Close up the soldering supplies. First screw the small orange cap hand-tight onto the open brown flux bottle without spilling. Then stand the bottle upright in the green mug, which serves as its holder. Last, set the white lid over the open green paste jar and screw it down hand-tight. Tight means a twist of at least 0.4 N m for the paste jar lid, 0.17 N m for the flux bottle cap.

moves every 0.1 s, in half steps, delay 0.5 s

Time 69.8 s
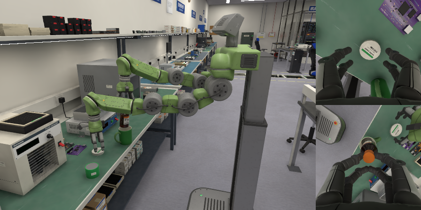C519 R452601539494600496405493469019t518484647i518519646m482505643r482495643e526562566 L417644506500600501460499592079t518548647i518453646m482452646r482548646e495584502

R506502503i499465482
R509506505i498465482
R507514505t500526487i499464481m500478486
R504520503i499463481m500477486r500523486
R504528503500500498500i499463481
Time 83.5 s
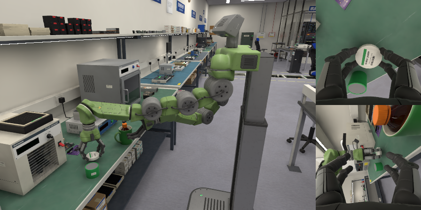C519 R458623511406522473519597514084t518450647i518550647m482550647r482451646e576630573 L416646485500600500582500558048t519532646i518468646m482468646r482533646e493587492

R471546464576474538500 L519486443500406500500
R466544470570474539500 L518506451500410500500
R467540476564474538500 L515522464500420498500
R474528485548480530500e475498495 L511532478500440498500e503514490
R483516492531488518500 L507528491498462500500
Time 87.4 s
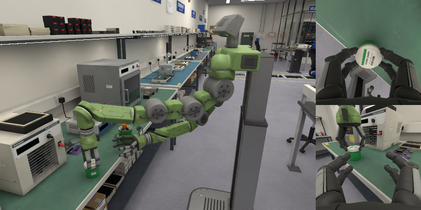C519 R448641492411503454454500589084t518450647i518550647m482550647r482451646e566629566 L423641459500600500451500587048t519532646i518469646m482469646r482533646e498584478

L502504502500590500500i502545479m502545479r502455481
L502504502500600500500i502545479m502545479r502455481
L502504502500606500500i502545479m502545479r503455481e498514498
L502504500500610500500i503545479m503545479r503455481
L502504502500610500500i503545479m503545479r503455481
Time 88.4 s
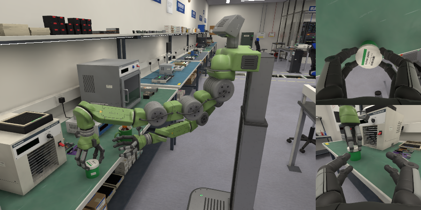C519 R448641492411503454454500589084t518450647i518550647m482550647r482451646e566629566 L423641458499600500567500574048t519533646i518469646m482469646r482533646e497588478

L504504501500608500500i503545479m503545479r503455481
L504504501500602500500i503545479m503545479r503455481
L504504501500594500500i503545479m503545479r503455481
L504504501500576500500i503545479m503545479r503455481
L504504501500558500500i503545479m503545479r503455481
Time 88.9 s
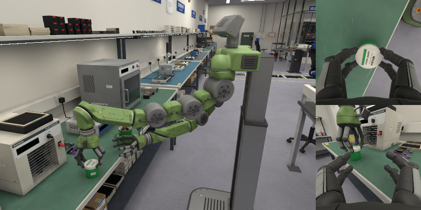C519 R448641492411503454454500589084t518450647i518550647m482550647r482451646e566629566 L423641459500600500599500488048t519532646i518469646m482469646r482533646e497590478

L504504501500542500500t498470489i503545479m503545479r503455481
L502502502500528500500i503545479m503545479r503455481
L502496502500516500500i503545479m503545479r503455481
L504488503i503545478m503545479r503455481
L507470509i503545478m503545479r503455481
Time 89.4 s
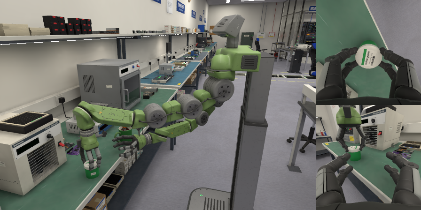C519 R448641492411503454454500589084t518450647i518550647m482550647r482451646e566629566 L423641459500600500561500421048t519532646i518468646m482469646r482533646e497591478

L509452519i503545478m503545479r503455481
L515440536i503545478m503545479r503455481e502500516
Rt500502500i500498500m500498500r500502500 L521440554i503545478m503545479r503455481
R494498497t500503500i500496500m500496500r500505500 L526450573i503545478m503545479r503455481
R478498489t500510500i500486500m500485500r500515500 L529460585i503545478m503545479r504455481e522484543
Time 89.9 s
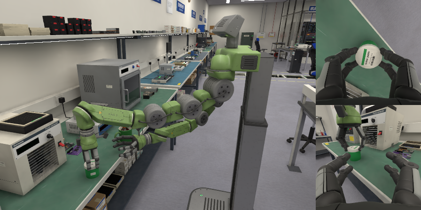C519 R448641492411504454454500589084t518450647i518550647m482550647r482451646e566629566 L423641459501600501546500411048t519533646i518469646m482468646r482533646e497591478

R461500479t500499500i500499500m500499500r500501500 L529476581i503545478m503545479r504455481
R450500474t500507499i500489499m500489499r500511499 L525484567i503545478m503545479r504455481
R452502474t500497500i500500499m500501500r500498500 L515492540i503545478m504545479r504455481
R459502477t500502500 L508494517i503545478m504545479r504455481
R467504482t500501500i500503500 Li504545478m504545479r504455481
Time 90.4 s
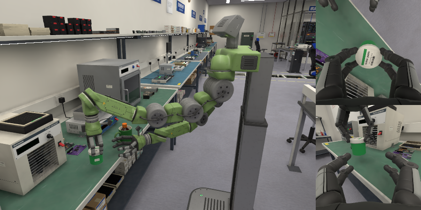C519 R447641491411503454454500589079t518452647i518547647m482547647r482454646e566629566 L427629471500600500546500411048t519533646i518469646m482468646r482533646e498592483

R476502487 Li504545478m504545479r504455481
R489500491t500503500i500495501m500495500r500505500 Li504545478m504545479r504455481e502486500
R497496496t500508500i500489500m500489500r500511500e482472488 Li504545478m504545479r504455481
Rt500512500i500488500m500488500r500512500e491482495 Li504545478m504545479r504455481
Rt500512500i500497500m500488500r500512500 Li504545478m504545479r504455481
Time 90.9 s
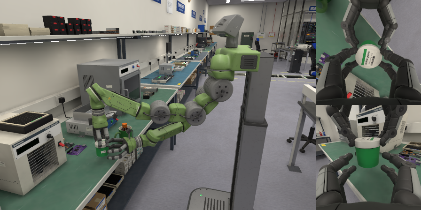C519 R434641485411503454454500589069t518456647i518541646m482541647r482459647e554624558 L430628483500600500546500411048t519533646i518469646m482468646r482533646e503591491

Rt500501500i500499500r500508500 Li504545478m504545479r504455481
Rt500510498i500483497m500487497r500512497 Li504545478m504545479r504455481
Rt500521494i500464489m500473489r500526490 Li504545478m504545479r504455481
Rt500534488i500451479m500462480r500538480 Li504545478m504545479r504455481
Rm500471484r500529484 Li504545478m504545479r504455481
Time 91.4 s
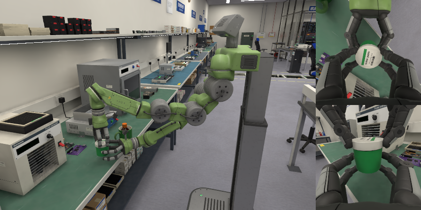C519 R431642483411503454454500589058t518463647i518536647m482533647r482466647e548615554 L430627483500600500546500411048t519533646i518469646m482468646r482533646e504589491

Rt500537486i500449477m500482490r500519490 Li504545478m504545479r504455481
Rm500482491r500518491 Li504545478m504545479r504455481
Li504545478m504545479r504455481
Li504545478m504545479r504455481
L504494499500506502500i504545478m504545479r504455481
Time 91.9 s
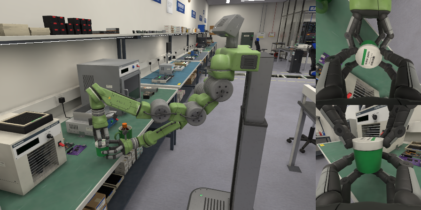C519 R431642483411504454454500589054t518465647i518535646m482505638r482494638e548615554 L430627483500600501546500411048t519533646i518469646m482468646r482533646e504589491

L504494501500520502500i504545478m504545479r504455481e500494500
L504494501498540500500i504545479m504545479r504455481e500486500
L504494501498562500500i504545478m504545479r504455481e500482502
L504494501498578500500i504545478m504545479r504455481e502482500
L504494501500584500500i504545479m504545479r504455481e500488500
L504494501500584500500i504545479m504545479r504455481e498492500
L504494501500582502500i504545478m504545479r504455481
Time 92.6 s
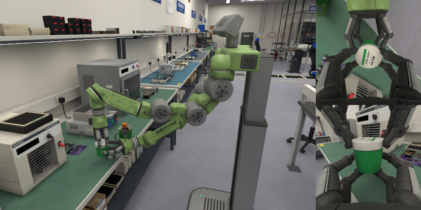C519 R431642483411504454454500589054t518466646i518535646m482504639r482494639e547615554 L430627483500600501538501407048t519533646i518469646m482468646r482533646e504589491

L504494501498580502500i504545478m504545479r504455481e498500500
L504494501498578500500i504545478m504545479r504455481
L504494501498574500500i504545478m504545479r504455481e498494500
L504494501498568500500i504545478m504545479r504455481
L504494501500560500500i504545478m504545479r504455481
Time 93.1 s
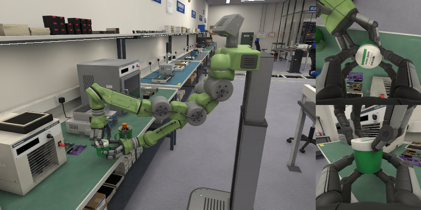C519 R431642483411504454454500589054t518466646i518535646m482504639r482494639e547614554 L430628483501600501470501405048t519533646i518469646m482468646r482533646e505585491

L504492501500554500500i504545478m504545479r504455481e498498498
Re503510504 L504492501498550502500i504545478m504545479r504455481e500498500
Ri500450479r500519489 L504494501498542502500i504545478m504545479r504455481
L504494501500532500500i504545478m504545479r504454481
L504490501500520500500i504545478m504545479r504455481
